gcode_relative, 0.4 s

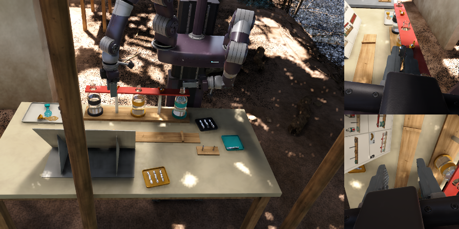R 324 -434 335, 0 0 -100, -94 -33 0, 50. L 142 -65 275, -15 -97 -20, -98 17 -10, 10. Base. Camera 1399 -313 1071, -77 12 -62, 8 99 10

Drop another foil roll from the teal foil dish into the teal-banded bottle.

T1 G91 G1 X-0.3 Y0.2 Z0.2
T2 G91 G1 X-42.7 Y9.0 Z-0.7 A-8.1 B6.0 C-0.8 S7.8
